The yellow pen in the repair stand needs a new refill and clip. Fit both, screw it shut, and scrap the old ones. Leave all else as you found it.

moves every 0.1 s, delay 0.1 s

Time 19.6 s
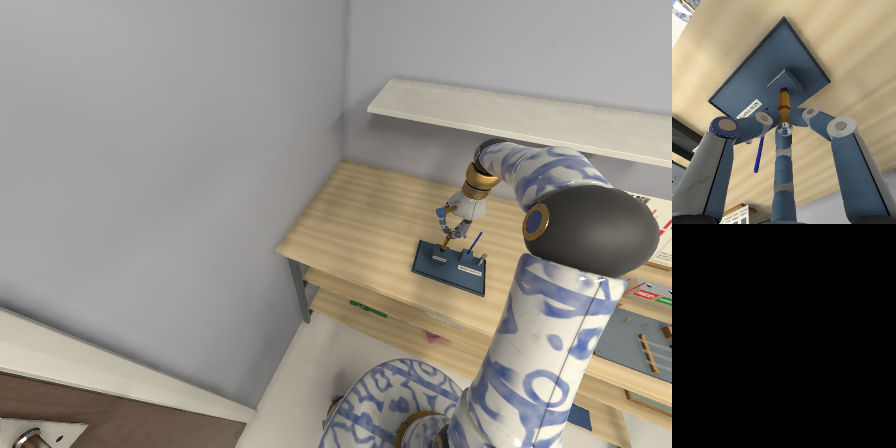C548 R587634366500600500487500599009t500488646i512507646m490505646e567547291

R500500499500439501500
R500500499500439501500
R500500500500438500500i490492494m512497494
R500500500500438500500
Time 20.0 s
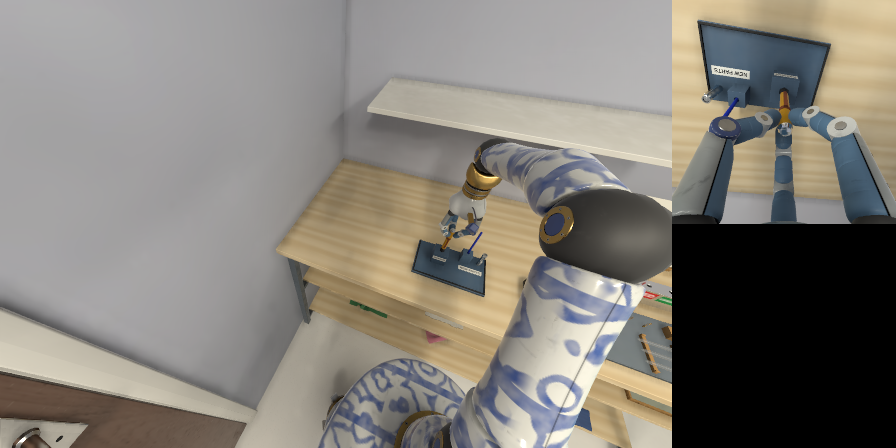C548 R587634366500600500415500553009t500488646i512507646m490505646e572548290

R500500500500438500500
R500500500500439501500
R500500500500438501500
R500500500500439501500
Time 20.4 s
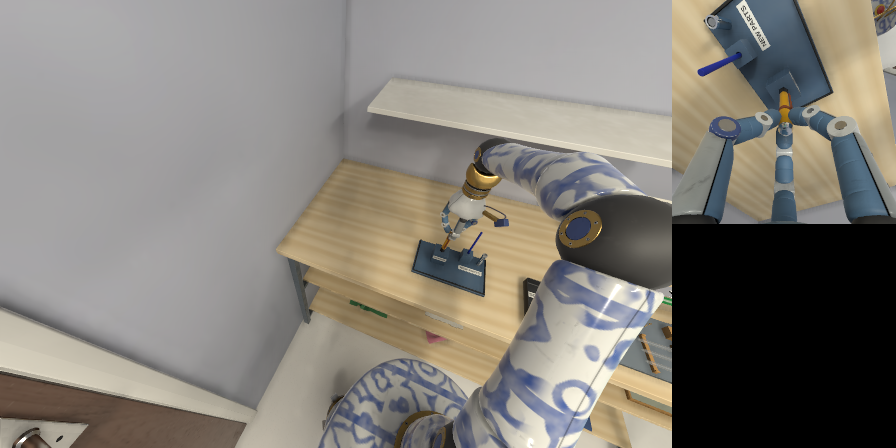C548 R587634366500600500405500468009t500488646i513506646m491506646e577549288

R500500499500439500500
R500500499501441500500
R500500500501451500500
R500500500500462501500e513506498
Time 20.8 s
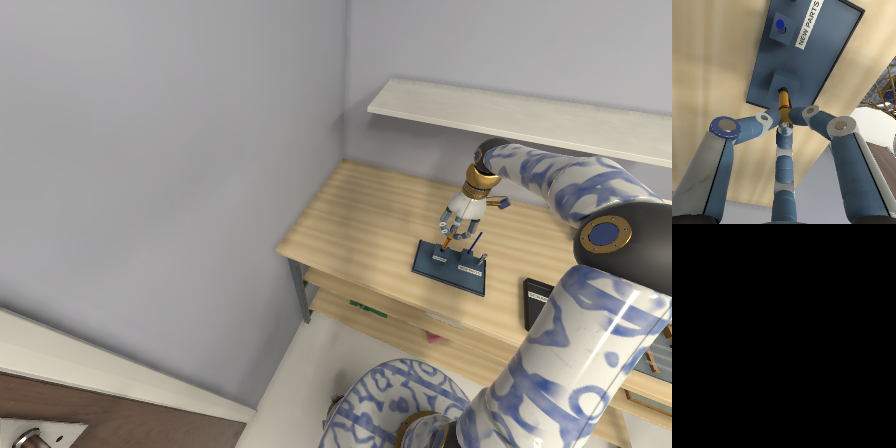C548 R587634365500600500463500407009t500488646i513506646m491506646e582550287

R499501500499469501500e533518497
R499501500500472500500e554533495
R502499501501482500500e545530496
hold
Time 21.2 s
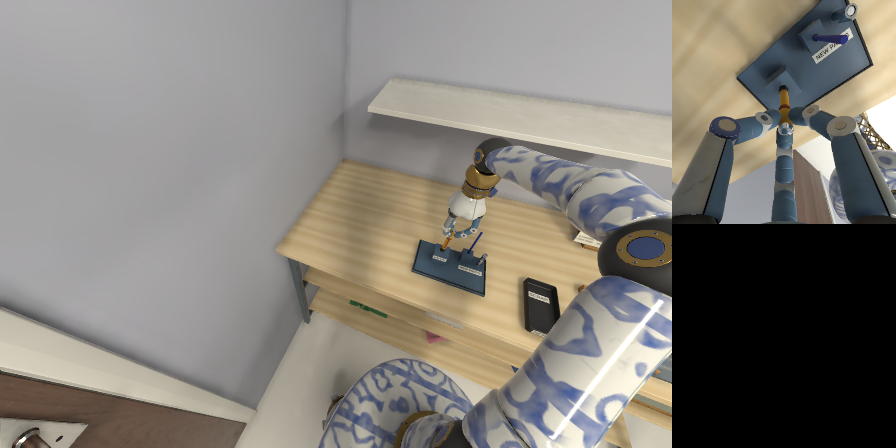C548 R587634365500600500506500400009t500488646i513506646m491506646e597560286

R499499500500499500500t500506497i490495495m508497496
Rt500504498i492496496m507498497
hold
Ri491495496
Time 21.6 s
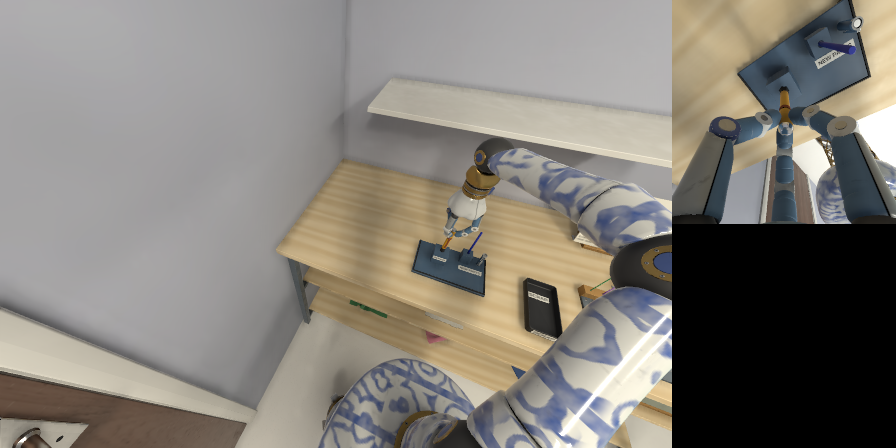C548 R587634365500600500508500400009t500488646i513507646m491506646e598561286

Rt500503499i495497498m504498498
R500500500500502500500t500501500i499500500m501500500
R500500500500507500500t500499500i501500500m499500500
R500500500500513500500t500498500i501501500m499501500
R500500500500525500500i502501499m498501499
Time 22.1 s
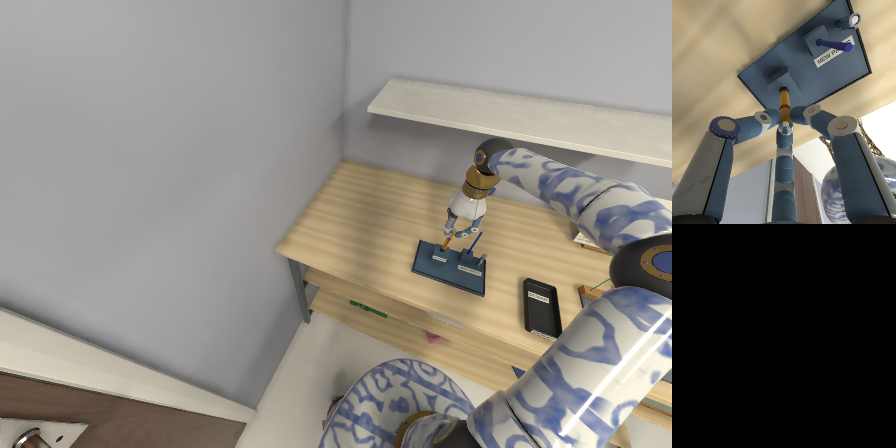C548 R587634366500600500498500400013t500486646i515507647m489507647e598560286

R500500500500543500500t500497500m498502500
R500500500500556500500t500497500i503502500m497502500
R500500500500561500500t500497500i501501500m496502500
R500500500500562500500t500498500
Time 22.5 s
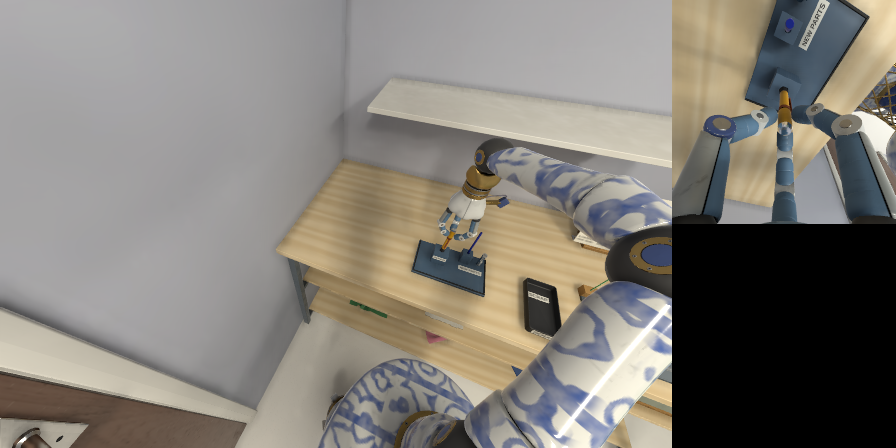C548 R587634366500600500433500426019t500483646i517509647m486509646e592556286

R500499500500561500500t500498500i500501500m497501500e487492501
R500499500500562500500
R500500499499562500500
R499500500499562500500
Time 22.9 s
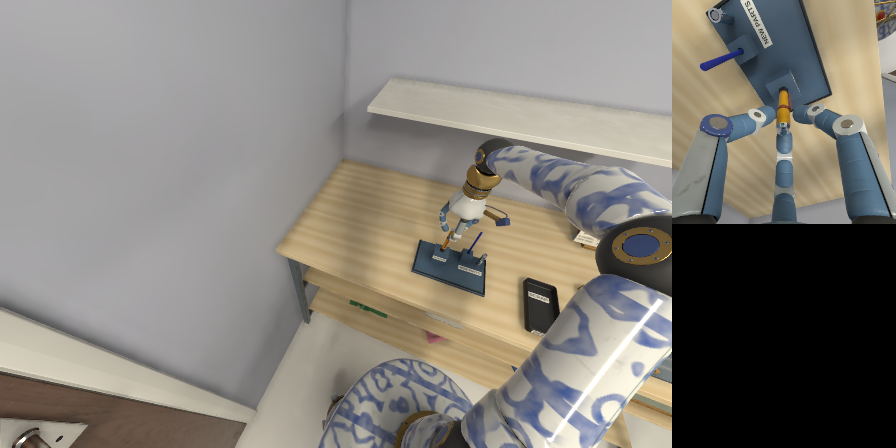C548 R587634366500600500401500516022t500481646i517510647m484510646e586552286

R500500500500561499500
R500500500500561499500
R500499500500561500500
R500500500500562500500e490497503
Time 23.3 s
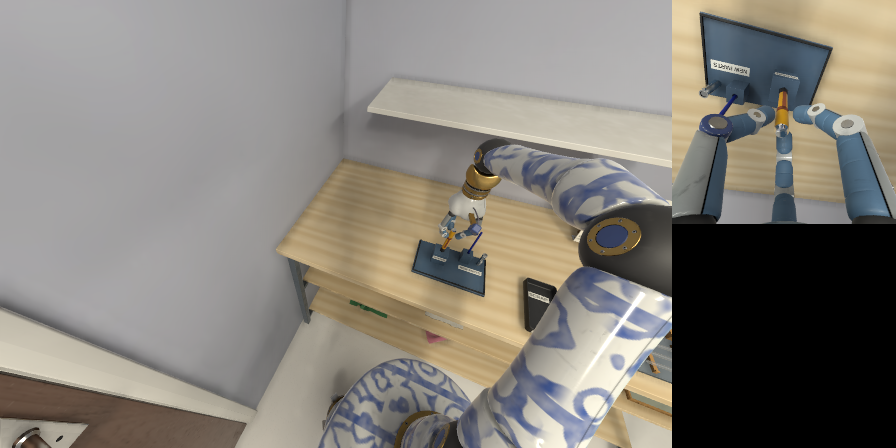C548 R587634366500600500441500581022t500481646i517510647m484510646e580550287

R500500500500561500500
R500500500500560500500
R500499500500561500500
R500500500499562500500
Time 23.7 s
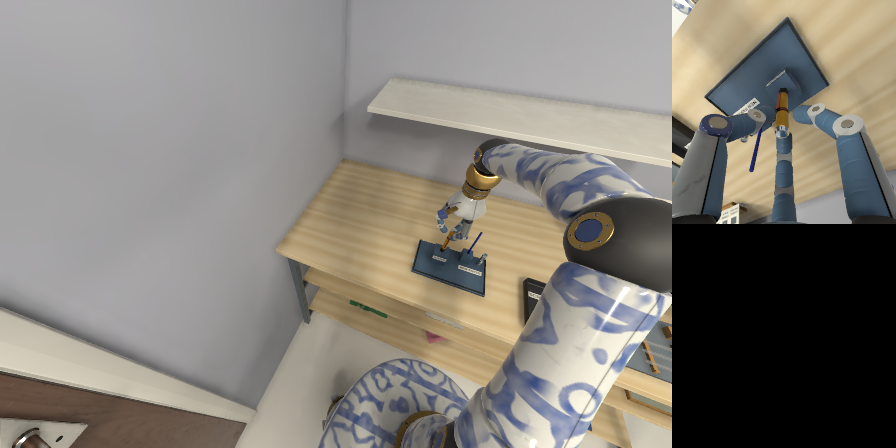C548 R587634366500600500525500597022t500481646i517510647m484510646e575548288

R500500500499562500500
R500500500500561499500
R500499500500562499500
R499500500500561499500
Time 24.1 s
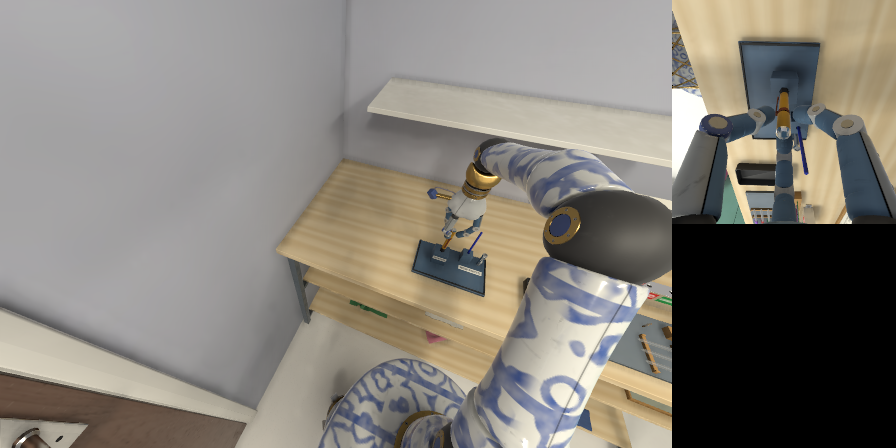C548 R587634366500600500591500541022t500481646i517510647m484510646e570548290

R500500500500561499500
R500500500500562499500e492499502
R500500500500561500500
R500500500500562500500
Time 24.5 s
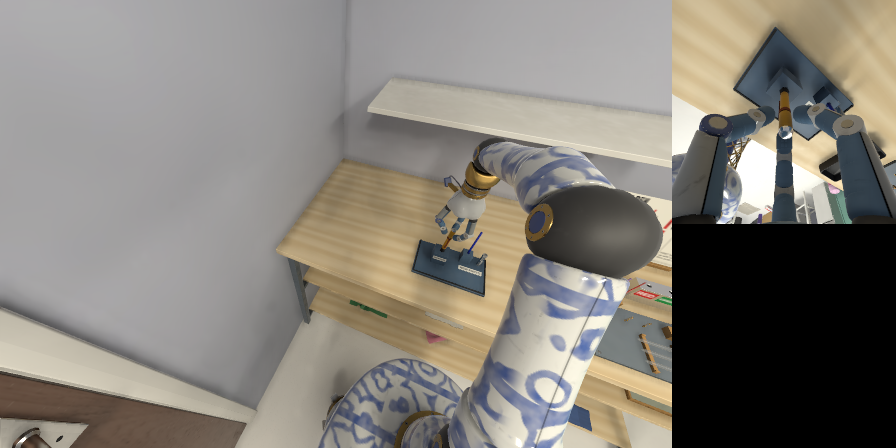C548 R586634366500600500590500456022t500481646i517510647m484510646e566548292

R500500500500561499500
R500500500500562499500
R500500500500562499500
R500500500500555499500
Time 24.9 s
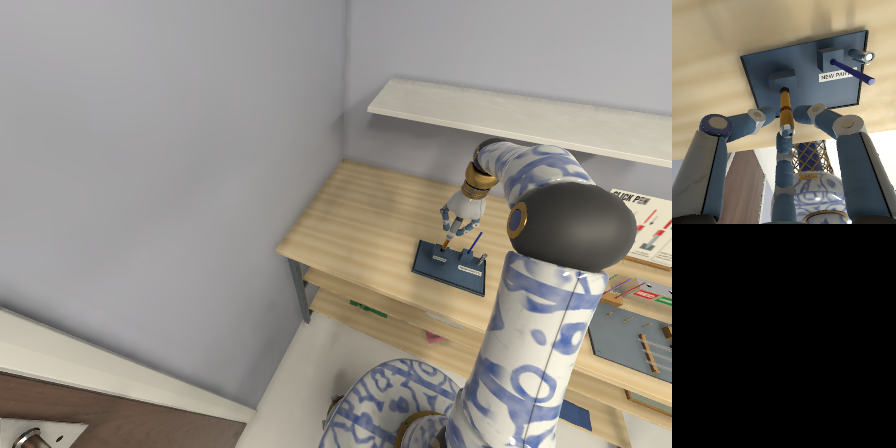C548 R586634366500600500522500402022t500481646i517510647m484510646e561548293

R499499500500541500500
R500500499500531500500
R501501499499526500500e478505509
R500501499499526499500e458511517
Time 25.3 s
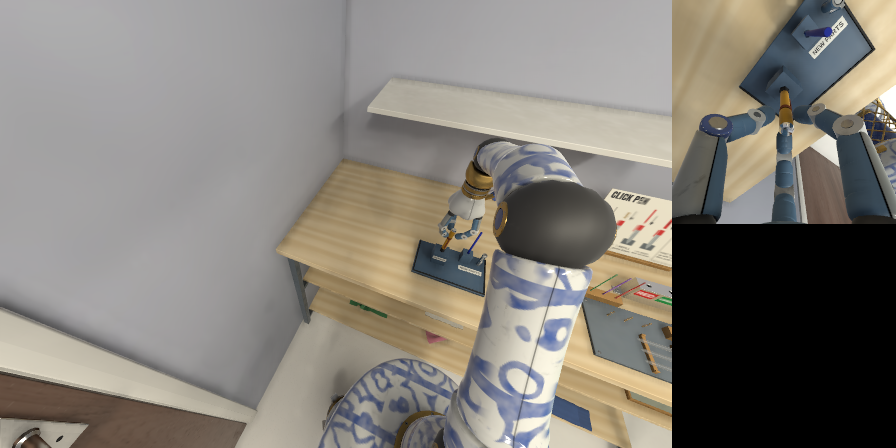C548 R586634366499600499467499406022t500481646i517510647m484510646e556549295

R499498501500518499500e462511515
R501497501501508499500
R503499500
hold
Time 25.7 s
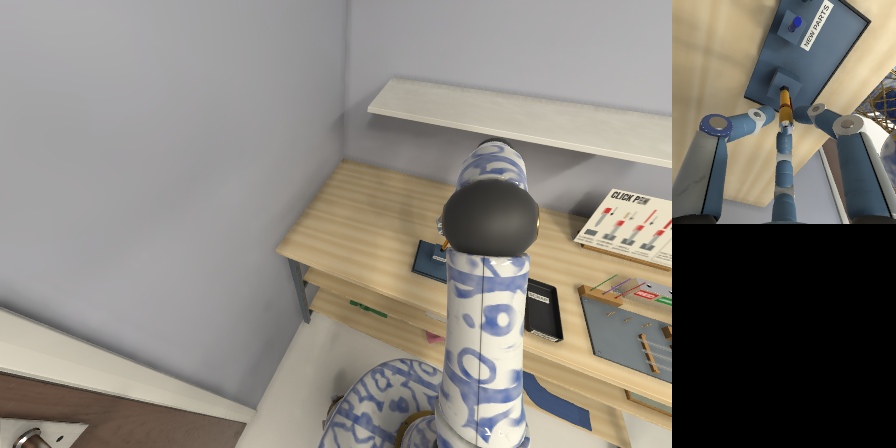C548 R586634366500600500455500410022t500481646i517510647m484510646e546551299

Rt500501500i499500500m500499500
R500500499500498500500t500505500i496498500m504497500
R500500500500496500500
R500499500500491500500t500505500i496497500m504498500
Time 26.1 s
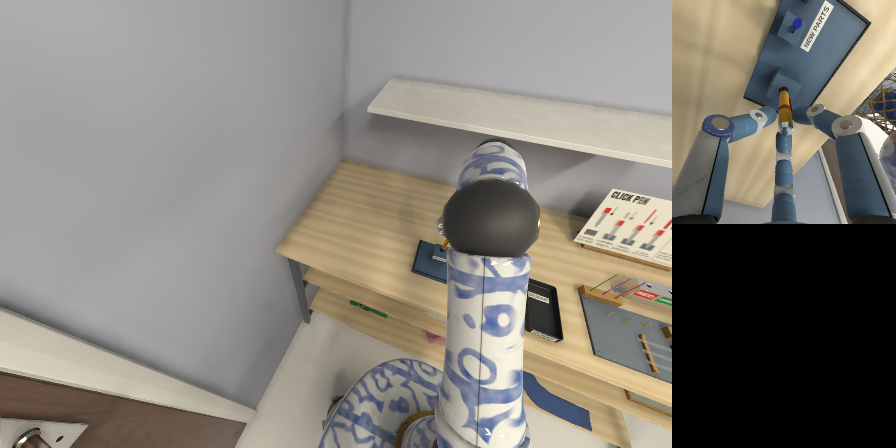C548 R586634366500600500458500409016t500485646i514508647m486508647e546551299

R501499500500485500500t500505500i496497500m504498500
R501500500500470500500t500505500i500499500m504498500
R500500500500452500500t500499500m504498500
R500500500500442501500t500503498i496497498m503498498
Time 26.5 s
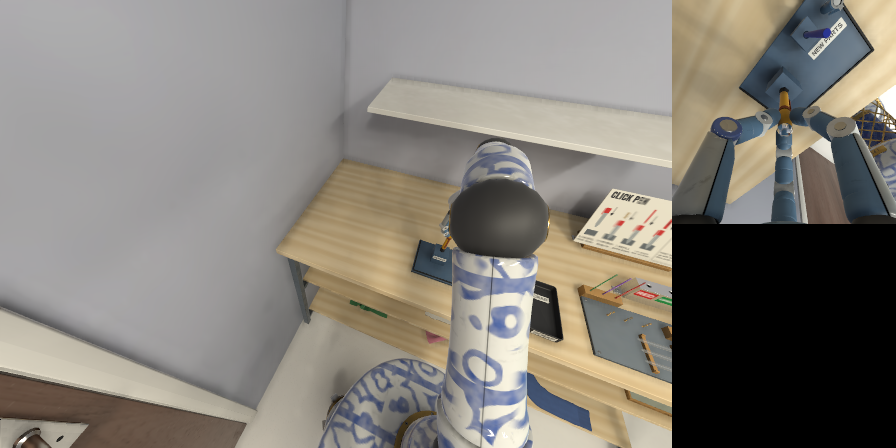C548 R586634366500600500499500400012t500487647i514508647m489507647e549550297

R500500499499439501500t500506496i490494495m507496495
R500500500500439501500t500510495i487492493m510495493
R500500500500439501500
R500500499500439501500
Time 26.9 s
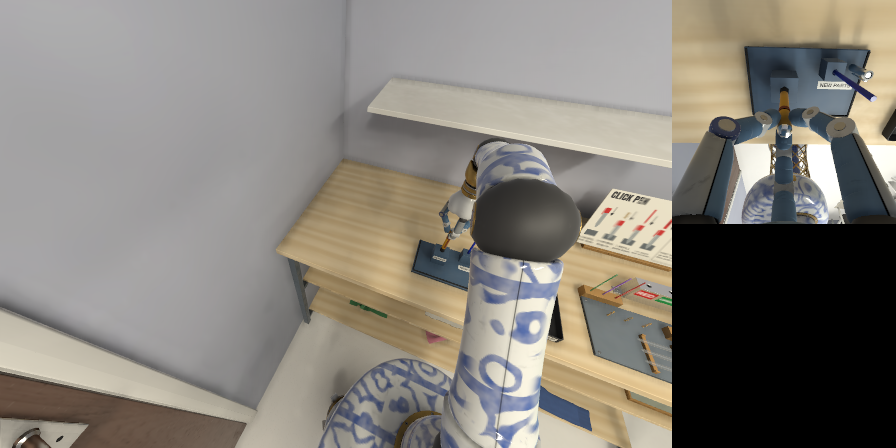C548 R586634366500600500576500435009t500488646i511507646m489506646e554549296

R500499500500438500500m510494495
R500499500500439500500
R500500500500438501500
R500500500500438501500
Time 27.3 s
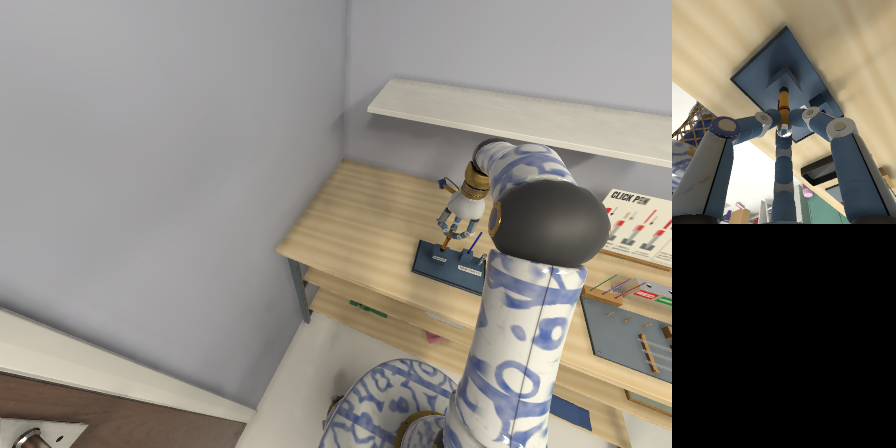C548 R586634366501600500598499519009t500488646i511507646m489506646e559548294

R500499500500439501500
R500499500500439501500
R501499500500439501500
R500499499500438500500
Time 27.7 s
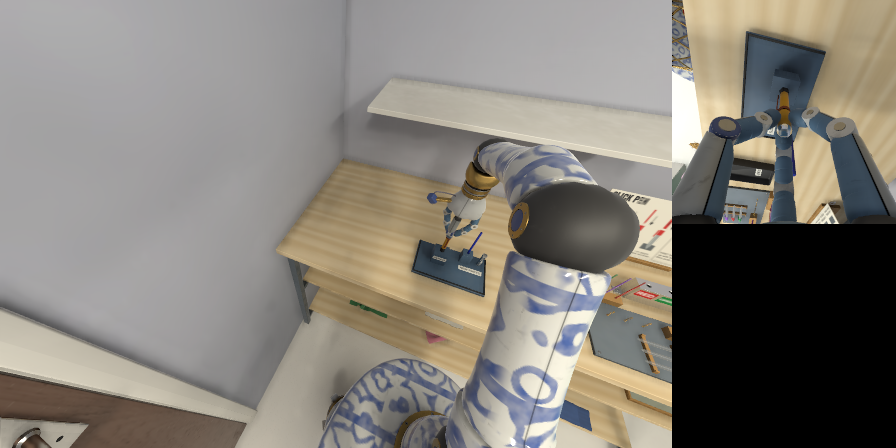C548 R587634366500600500548500588009t500488646i511507646m489506646e564547292

R500499499500439500500i490492494
R500499500500439501500
R500499500500439501500
R500498500500438500500
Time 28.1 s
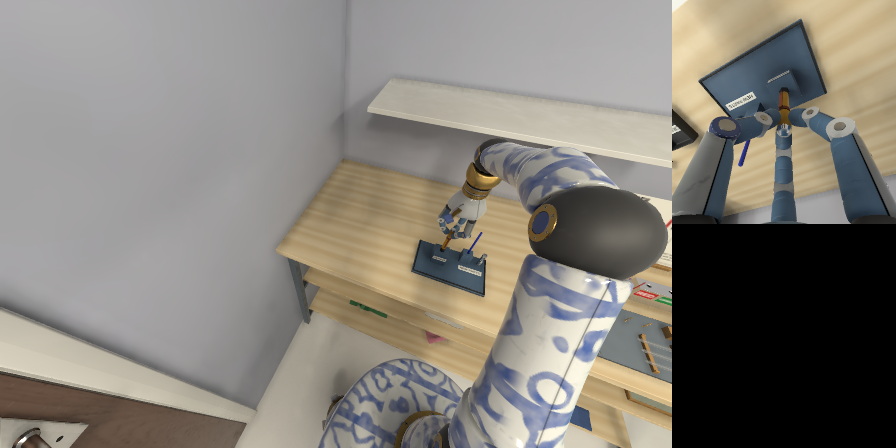C548 R587634366500600500462499593009t500488646i511507646m489506646e568547290

R500498500500438500500
R500499500500439500500
R500499499500438501500
R500499499500438501500
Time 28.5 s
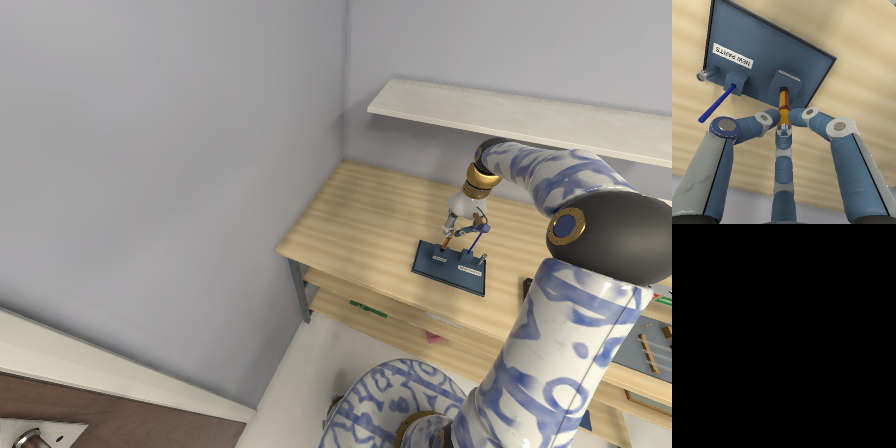C548 R587633366500600500404500529009t500488646i511507646m489506646e573548289

R500499500500439500500
R500499500500439500500
R500499500500438500500e508503498
R500499499500439500500
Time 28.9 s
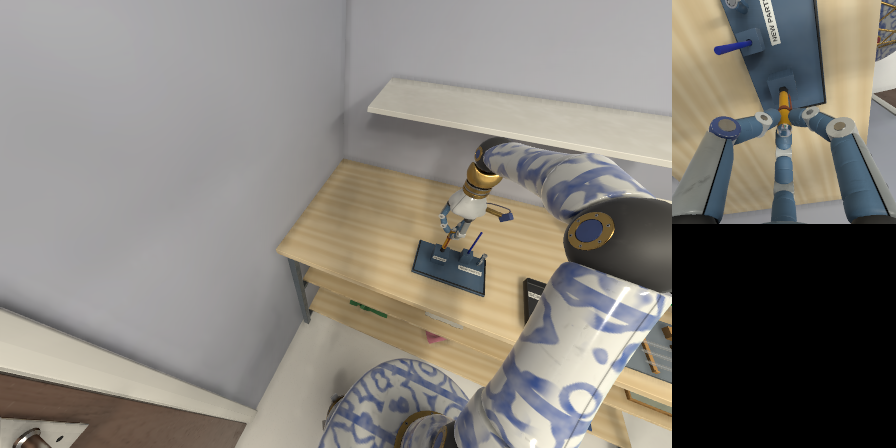C548 R587633366500600500417500444009t500488646i511507646m489506646e577549288

R499498499500438501500
R500499500500447501500i490491494
R501500500500460500500
R499501500500467500500e529513496
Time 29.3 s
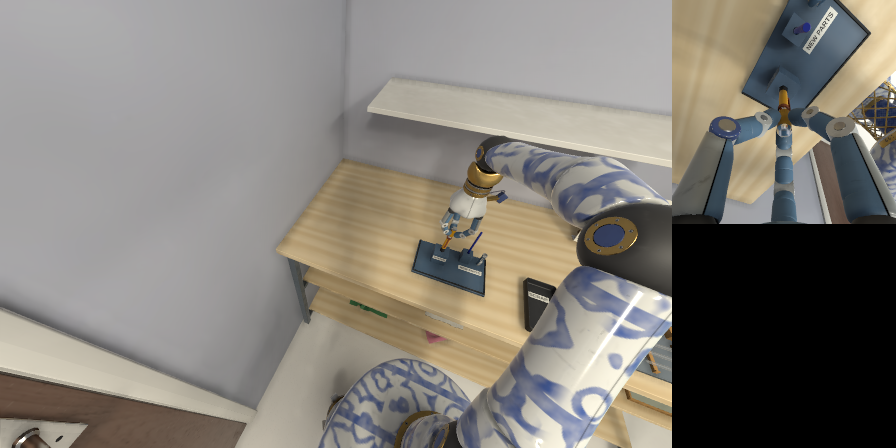C548 R587633365500600500477500403009t500488646i512506647m490506646e581550287

R498501499500469501500e554531495
R502496501501479501500e551533495
R502492501501490500500e526519497
R499491501e508506498
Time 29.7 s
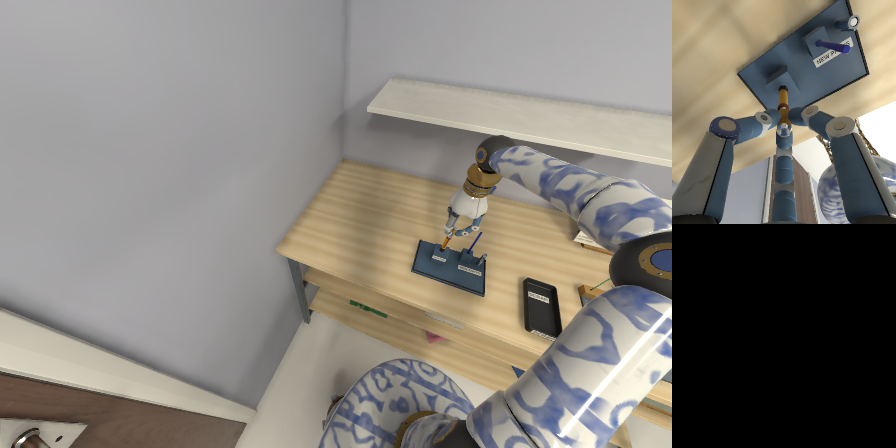C548 R587632365500600500508500400009t500488646i512506647m490506646e598561285

R499491500500500500500
R500493500
hold
hold
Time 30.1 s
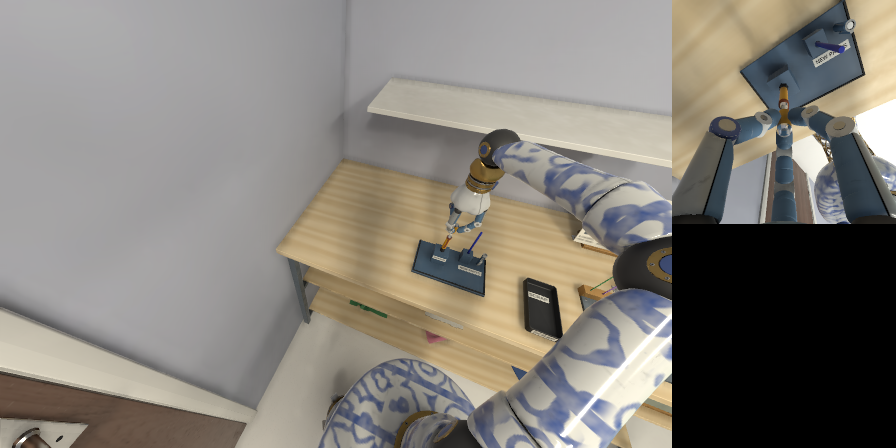C548 R587629365500600500509500400009t500488646i512506647m490506646e598560285

R500499500
hold
R500496499500507500500t500508497i490494495m507494495
R501490499500517500500t500507497i491495496m506495496
R504488494500530500500t500507497i492495496
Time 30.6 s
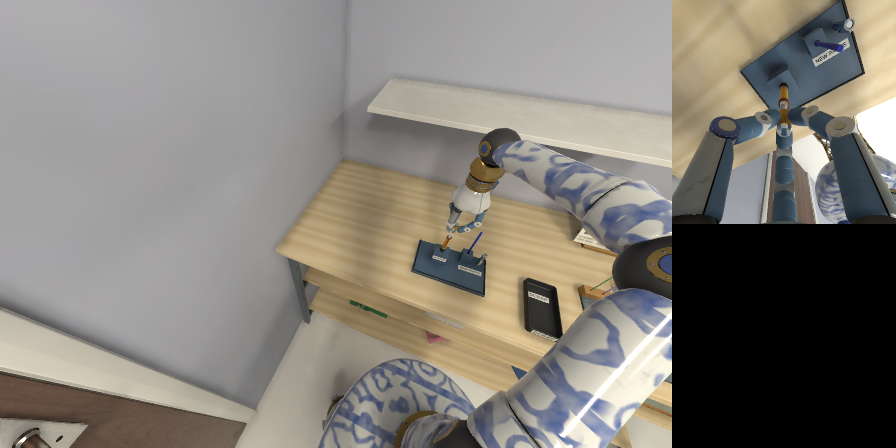C548 R587628365500600500502500400009t500487647i512506647m490506646e597559285

R509492487500542500500t500506497i493495496m505496497
R515499478500549500500i494495496
R519504473500551500500m505496497e496482474
R520513471500551500500i494495497m504496498
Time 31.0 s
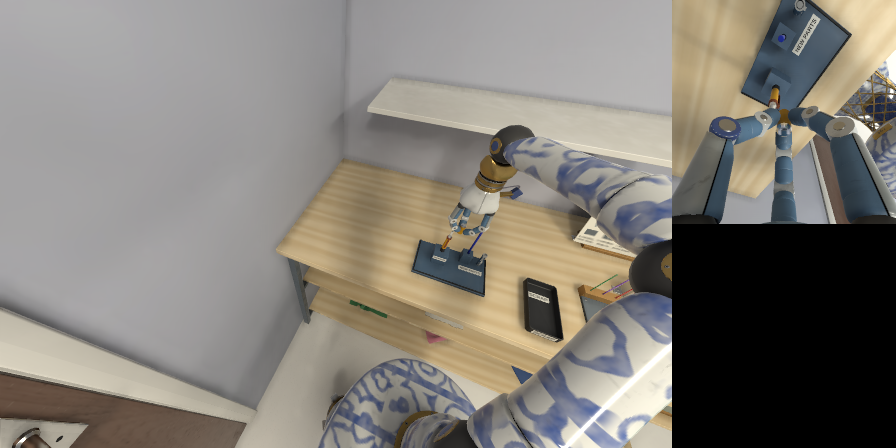C548 R592626359500600500444500417010t500487647i512507647m489506646e595552277

R520523472500551500500t500506498i494496497
R516531478499551500500
R512538483499552500500
R508541489500552500500m505497497
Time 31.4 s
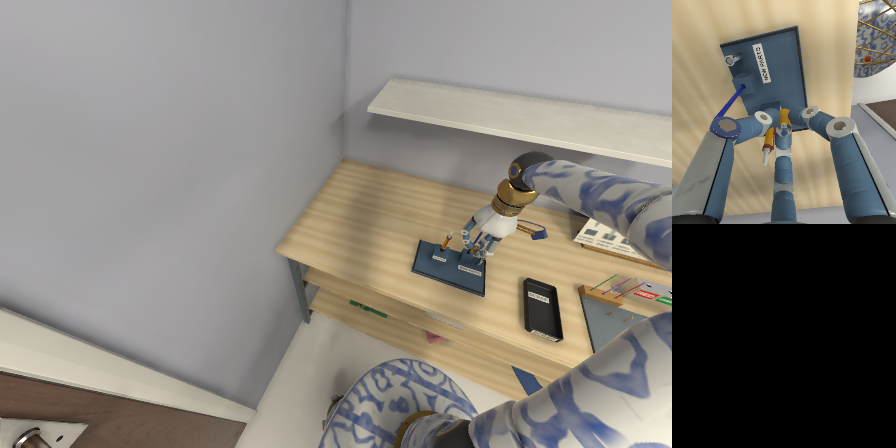C548 R599636349500600500403500477010t500487647i512507647m489506646e592548272

R505539492500551500500
R503535494500551500500
R502530496500551500500
R501524498500544500500
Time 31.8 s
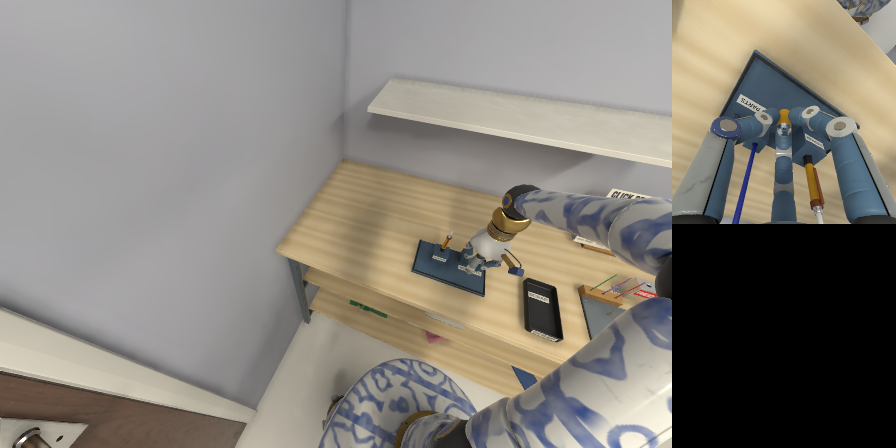C548 R601652346500600500412500548010t500487647i512507647m489506646e590549276

R500520499499535499500
R500515500500521499500
R500512500500510500500
R500510499
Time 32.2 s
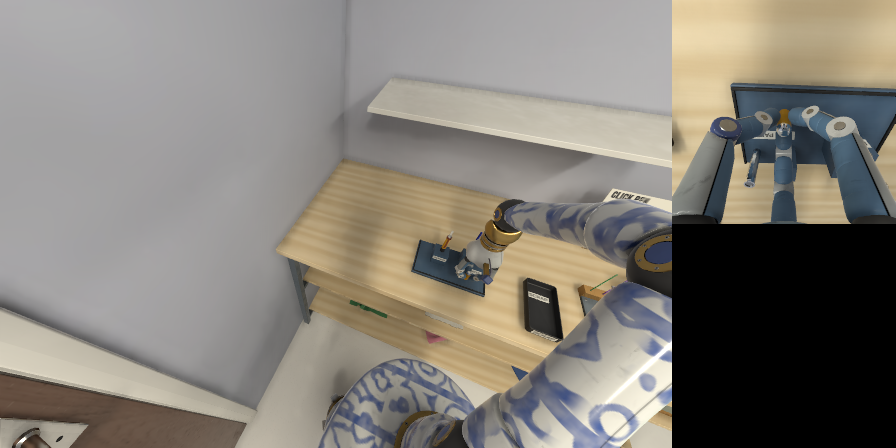C548 R601660345500600500441500581010t500487647i512507647m489506646e590551280

R500508500e506505502
R500506500
R500505500
R499504500i495496497m504497498
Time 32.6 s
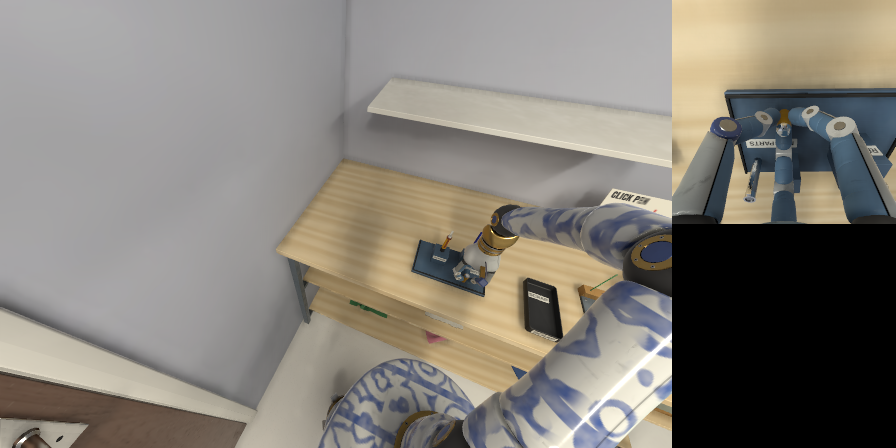C548 R601664345500600500442500581010t500487647i512507647m489506646e591552281

hold
hold
R500500499t500504498i496497498m503498498
Rt500501500i499499500m501499500
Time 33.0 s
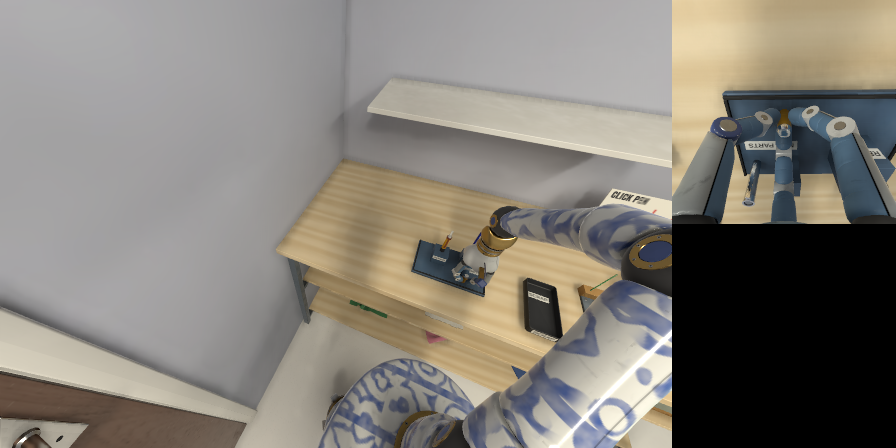C548 R601664345500600500442500581010t500487647i512507647m489506646e591552281

R500500500t500499500i501500500m499500500
Rt500498500i501500500m499500500
R500499500t500498500i502501500m498501500
R500497500t500497500i502501500m498501500
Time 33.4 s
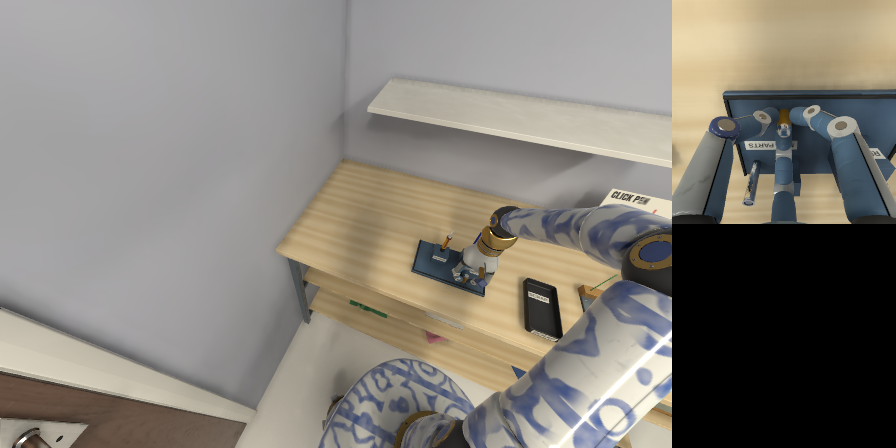C548 R601664345500600500442500581014t500485647i514508647m487507646e591552281

R500493500t500493500i505503500m495503500
R500489500t500489500i509505500m490506500
R500484500t500491499i507504500m492505500
R500479500t500495499
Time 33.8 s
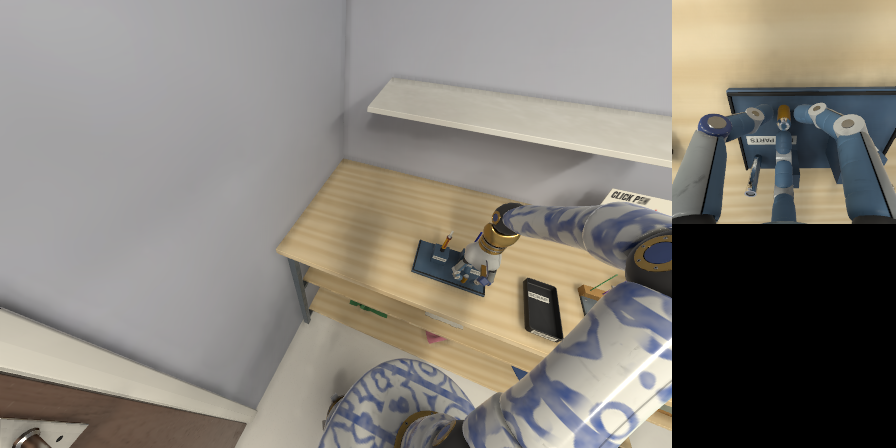C548 R601660345500600500442500581032t500475647i521512647m480511646e590550280

R500472500
R500466502
R497457506
R494451510
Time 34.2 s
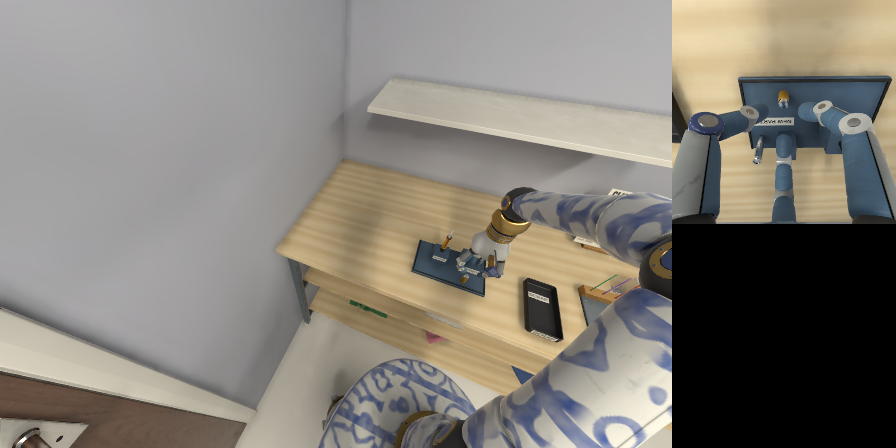C548 R601646346500600500442500581035t500474646i522513647m478513647e586546275

R490449515
R488453520
R483466527
R478481532
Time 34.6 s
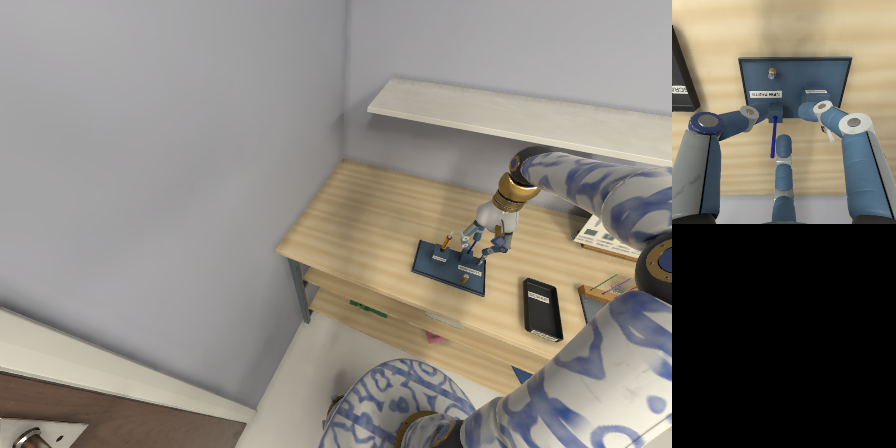C548 R595627354500600500442500581036t500474646i522513647m478513647e581544277

R479494531
R484500525
R489505516
R493508510
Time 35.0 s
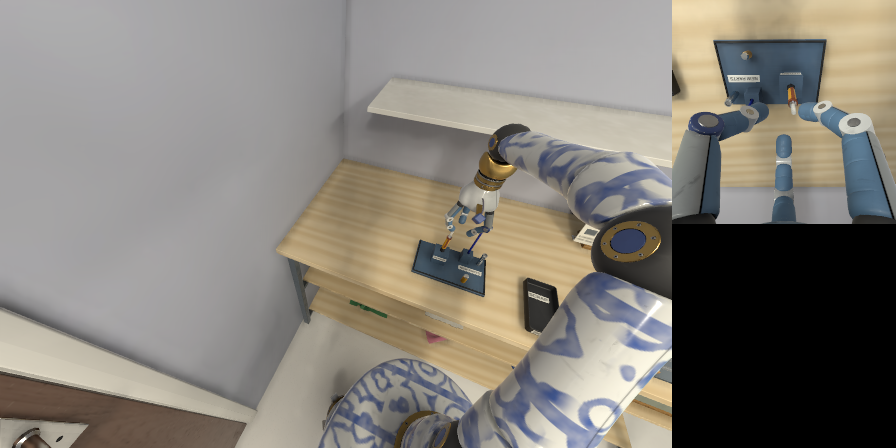C548 R588626364500600500442500581036t500474646i522513647m478513647e581548285

R497507504
hold
R501500500
hold
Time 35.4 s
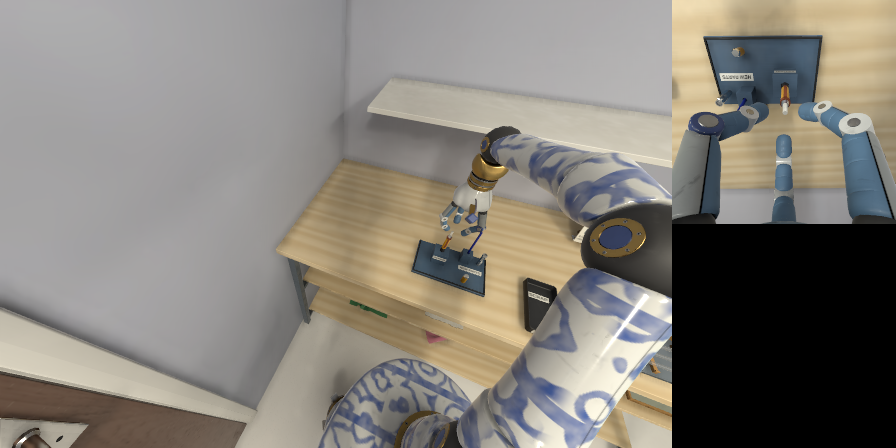C548 R587627366500600500442500581036t500474646i522513647m478513647e581549286

R500501500
R500506500
R500511500
R499513500
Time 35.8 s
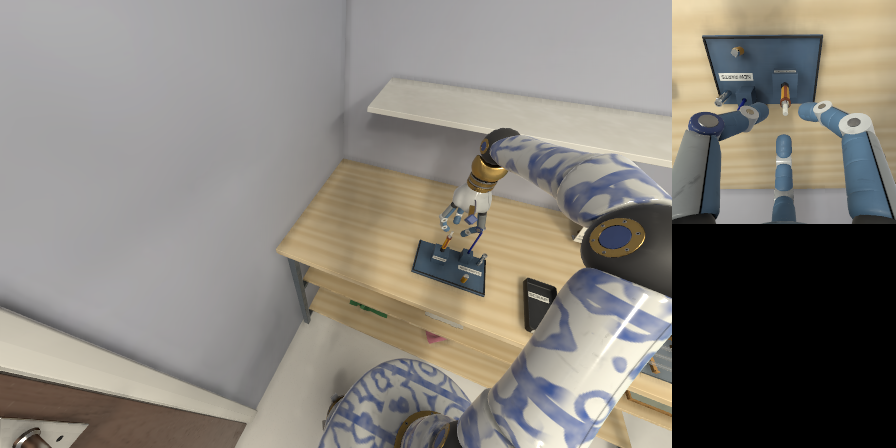C548 R588630366500600500442500581036t500474646i522513647m478513647e581550287

R499512500
R499510501
R500508501
R500504500
